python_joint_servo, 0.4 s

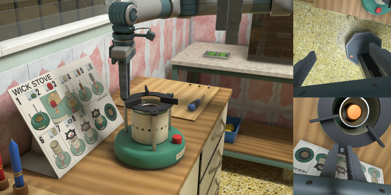R joints 86 12 -87 73 85 -91 -112, 694 -20 1051, 0 0 -100, 13 99 0, 19. L joints 122 55 -88 123 -59 103 -108, 435 275 1318, 0 0 -100, 0 -100 0, 128. Torso joints 825. Base. Camera 563 993 1455, 6 -92 -38, -100 -6 0
right.servo_j([1.497, 0.211, -1.519, 1.270, 1.485, -1.584, -1.959])
right.gripper.move(0.019)
left.servo_j([2.133, 0.959, -1.540, 2.138, -1.026, 1.798, -1.893])
left.gripper.move(0.128)
torso.move(0.825)
base.move(0.000, 0.000, 0.000)

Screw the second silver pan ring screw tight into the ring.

right.servo_j([1.495, 0.211, -1.519, 1.268, 1.486, -1.582, -2.162])
right.gripper.move(0.009)
left.servo_j([2.133, 0.958, -1.540, 2.137, -1.026, 1.798, -1.893])
